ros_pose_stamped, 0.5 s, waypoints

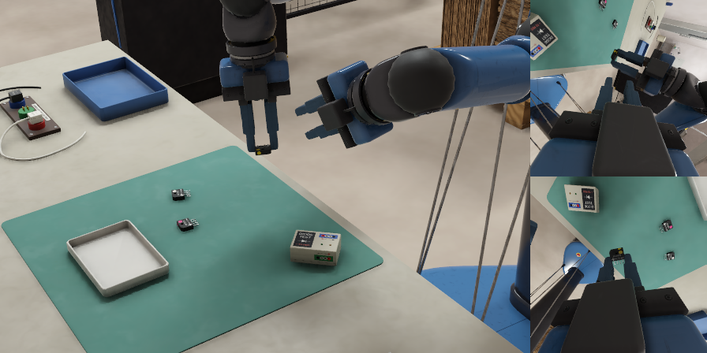R 634 95 125, 0 12 -99, 89 -44 -5, 22. L 603 190 191, 15 -83 -53, 15 -52 84, 23. Camera 1143 1107 739, -39 -77 -51, -88 47 -4
right_pose: {position: {x: 0.6340, y: 0.0954, z: 0.1249}, orientation: {x: -0.849, y: -0.524, z: -0.032, w: 0.052}}
right_gripper: {position: 0.0218}
left_pose: {position: {x: 0.6032, y: 0.1897, z: 0.1906}, orientation: {x: 0.870, y: 0.102, z: 0.031, w: 0.481}}
left_gripper: {position: 0.0235}

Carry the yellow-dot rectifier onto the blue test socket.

right_pose: {position: {x: 0.6283, y: 0.1080, z: 0.1343}, orientation: {x: -0.751, y: -0.644, z: -0.079, w: 0.126}}
right_gripper: {position: 0.0003}
left_pose: {position: {x: 0.6066, y: 0.1822, z: 0.1767}, orientation: {x: 0.858, y: 0.107, z: 0.033, w: 0.502}}
